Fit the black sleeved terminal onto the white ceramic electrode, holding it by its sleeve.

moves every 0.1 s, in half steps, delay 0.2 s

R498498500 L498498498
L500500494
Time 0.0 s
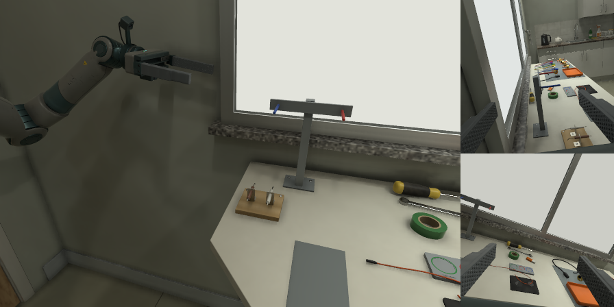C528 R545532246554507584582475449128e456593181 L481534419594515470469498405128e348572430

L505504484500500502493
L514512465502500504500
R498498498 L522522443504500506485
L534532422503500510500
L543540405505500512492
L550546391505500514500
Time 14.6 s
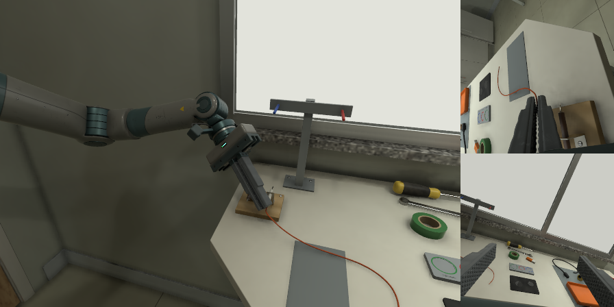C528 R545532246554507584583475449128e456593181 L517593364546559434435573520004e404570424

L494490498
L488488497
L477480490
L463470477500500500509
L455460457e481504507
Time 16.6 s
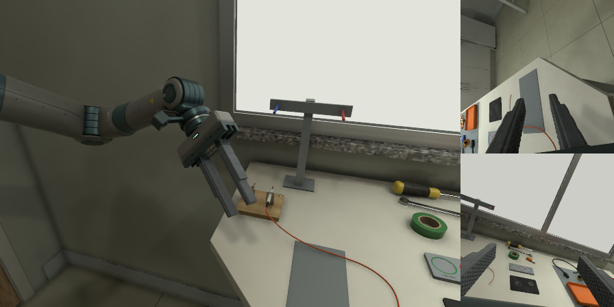C528 R545532246554507584583475449128e456593181 L504580346546559434435573520038e402570425

hold
hold
hold
hold
hold
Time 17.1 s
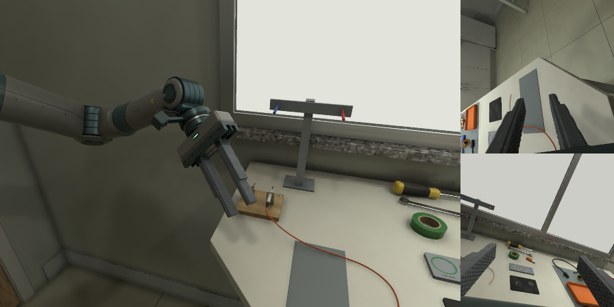C528 R545532246554507584583475449128e456593181 L504580346546559434435573520038e402570425

done
